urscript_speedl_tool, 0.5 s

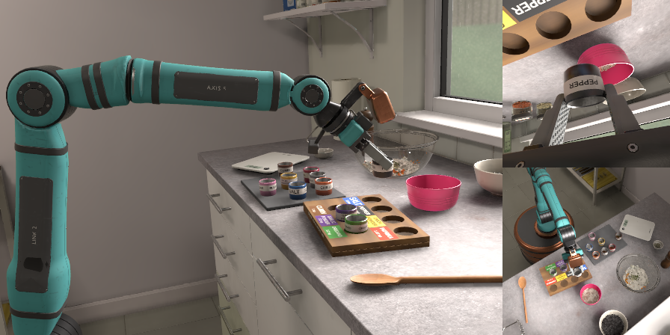R 272 281 1082, 71 70 2, 2 -5 100, 43. Camera 410, -2 25 97, 100 7 0

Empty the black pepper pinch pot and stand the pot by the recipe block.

speedl(in_tool([0.069, -0.019, 0.060, 0.03, 0.01, -0.01]), a=5)
rq_move(173)
